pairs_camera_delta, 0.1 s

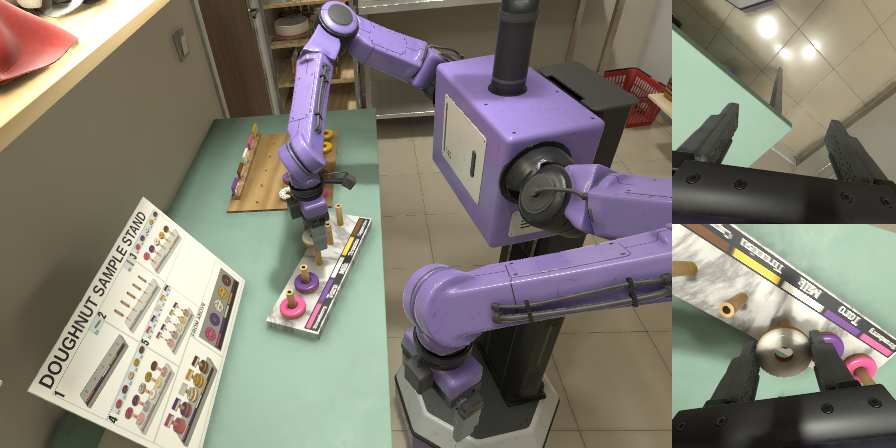R -46 27 1009, 9 75 66, 37 59 -72, 55. L 141 244 633, 10 75 65, 50 52 -69, 94. Base. Camera 780, -10 -75 -65

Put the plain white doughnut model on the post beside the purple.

R: position x=+1 y=+5 z=+1 rotation rx=-0.3 ry=+0.1 rz=+0.0 grip=-6 | L: position x=+0 y=-1 z=+0 | base forward=+0 left=+0 turn_left=+0.0
